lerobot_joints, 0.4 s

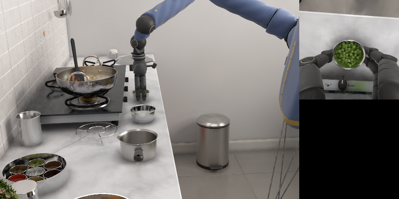R joints 118 14 -125 88 -64 28 58, 844 -32 31, -1 -1 -100, -25 97 0, 72, tips 0 -50 176, 15 44 178, -15 44 178. Torso joints 529. Base. Camera 362 1850 658, 21 -92 -32, -98 -21 -4
{"j1.pos": 117.9, "j2.pos": 14.0, "j3.pos": -124.7, "j4.pos": 88.5, "j5.pos": -63.8, "j6.pos": 27.6, "j7.pos": 58.1, "grip.pos": 47, "thumb_x.pos": 0.0, "thumb_y.pos": -50.1, "thumb_z.pos": 176.4, "index_x.pos": 15.2, "index_y.pos": 44.2, "index_z.pos": 178.2, "middle_x.pos": -15.2, "middle_y.pos": 43.8, "middle_z.pos": 178.3, "t1.pos": 529.0, "forward.pos": 0.0, "left.pos": 0.0, "turn_left.pos": 0.0}

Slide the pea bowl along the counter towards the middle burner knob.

{"j1.pos": 118.0, "j2.pos": 14.0, "j3.pos": -124.8, "j4.pos": 88.5, "j5.pos": -63.8, "j6.pos": 27.6, "j7.pos": 58.1, "grip.pos": 51, "thumb_x.pos": 0.0, "thumb_y.pos": -53.9, "thumb_z.pos": 176.5, "index_x.pos": 15.2, "index_y.pos": 47.8, "index_z.pos": 178.4, "middle_x.pos": -15.2, "middle_y.pos": 47.4, "middle_z.pos": 178.6, "t1.pos": 529.0, "forward.pos": -0.2, "left.pos": 0.1, "turn_left.pos": 0.0}
